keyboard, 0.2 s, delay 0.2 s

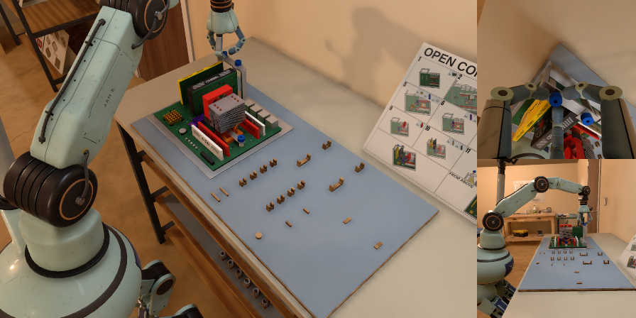R -64 602 1036, 0 100 1, 73 1 -69, 25, tips 0 -21 132, 18 8 132, -17 12 132. Base. Camera 726, -3 71 70, 100 4 0

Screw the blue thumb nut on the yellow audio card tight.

> r9 z17 thumb 0 -12 2 index 10 6 1 middle -11 6 1
